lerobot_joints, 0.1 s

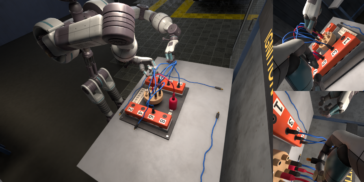R joints 115 1 -132 137 20 -103 71, 480 56 221, 77 -46 -45, 53 85 4, 0, tips 25 44 132, 27 72 135, 9 56 78. L joints 32 77 -38 114 120 -46 -85, 524 299 162, 32 -25 -91, 2 97 -26, 6, tips 24 -39 133, 26 -77 135, 9 -54 93. Torso joints 563. Base. Camera 799 -596 807, -43 57 -70, 87 48 -14
{"right_j1.pos": 115.3, "right_j2.pos": 0.9, "right_j3.pos": -132.2, "right_j4.pos": 137.0, "right_j5.pos": 20.2, "right_j6.pos": -103.1, "right_j7.pos": 71.1, "right_grip.pos": 0, "right_thumb_x.pos": 25.0, "right_thumb_y.pos": 44.4, "right_thumb_z.pos": 132.3, "right_index_x.pos": 27.0, "right_index_y.pos": 72.4, "right_index_z.pos": 134.6, "right_middle_x.pos": 8.7, "right_middle_y.pos": 56.3, "right_middle_z.pos": 78.1, "left_j1.pos": 31.8, "left_j2.pos": 76.8, "left_j3.pos": -37.9, "left_j4.pos": 114.5, "left_j5.pos": 120.5, "left_j6.pos": -46.2, "left_j7.pos": -85.2, "left_grip.pos": 5, "left_thumb_x.pos": 24.1, "left_thumb_y.pos": -39.1, "left_thumb_z.pos": 132.7, "left_index_x.pos": 26.2, "left_index_y.pos": -77.4, "left_index_z.pos": 135.3, "left_middle_x.pos": 8.9, "left_middle_y.pos": -54.2, "left_middle_z.pos": 92.5, "t1.pos": 562.8, "forward.pos": 0.0, "left.pos": 0.0, "turn_left.pos": 0.0}

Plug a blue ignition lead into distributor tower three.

{"right_j1.pos": 110.2, "right_j2.pos": 3.1, "right_j3.pos": -138.8, "right_j4.pos": 136.0, "right_j5.pos": 4.3, "right_j6.pos": -104.9, "right_j7.pos": 67.9, "right_grip.pos": 0, "right_thumb_x.pos": 30.6, "right_thumb_y.pos": 72.4, "right_thumb_z.pos": 114.3, "right_index_x.pos": 32.9, "right_index_y.pos": 46.5, "right_index_z.pos": 117.6, "right_middle_x.pos": 8.7, "right_middle_y.pos": 55.7, "right_middle_z.pos": 77.7, "left_j1.pos": 31.8, "left_j2.pos": 77.1, "left_j3.pos": -37.6, "left_j4.pos": 114.6, "left_j5.pos": 120.8, "left_j6.pos": -46.1, "left_j7.pos": -85.4, "left_grip.pos": 5, "left_thumb_x.pos": 24.3, "left_thumb_y.pos": -39.2, "left_thumb_z.pos": 132.7, "left_index_x.pos": 26.2, "left_index_y.pos": -77.3, "left_index_z.pos": 135.3, "left_middle_x.pos": 8.9, "left_middle_y.pos": -54.2, "left_middle_z.pos": 92.7, "t1.pos": 561.7, "forward.pos": -0.2, "left.pos": 0.0, "turn_left.pos": 0.0}
